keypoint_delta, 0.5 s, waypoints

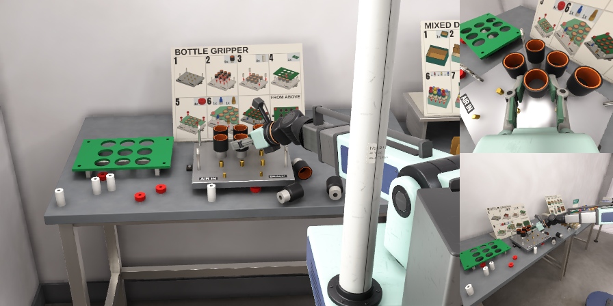R 12 837 1610, -63 49 61, 70 0 72, 43. Camera 923, -1 48 88, 100 3 0

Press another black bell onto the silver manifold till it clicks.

R499494501509504505494504490
